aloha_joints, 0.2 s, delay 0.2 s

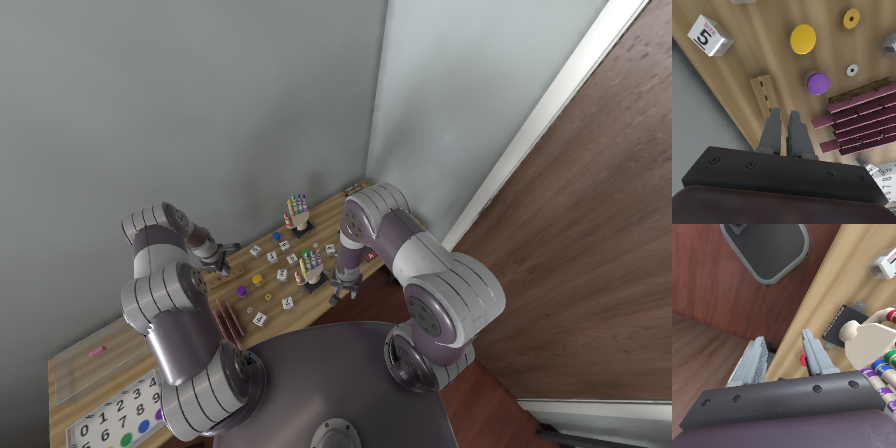R joints -22 14 63 97 2 6 45, 305 -89 162, 0 0 -100, 42 91 0, 49. L joints 23 59 19 76 1 26 64, 475 362 124, 0 -1 -100, -100 5 0, 14. Torso joints 852. Base. Camera 17 -10 940, 60 -9 -79, -15 -99 0
[0.397, 1.030, 0.327, 1.331, 0.011, 0.456, 1.118, 0.15, -0.385, 0.238, 1.101, 1.699, 0.038, 0.104, 0.779, 0.53, 0.852, 0.000, 0.000, 0.000]

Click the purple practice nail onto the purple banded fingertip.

[0.509, 1.289, 0.234, 1.056, -0.014, 0.563, 1.446, 0.15, -0.383, 0.238, 1.101, 1.699, 0.037, 0.104, 0.778, 0.53, 0.852, 0.000, 0.000, 0.000]
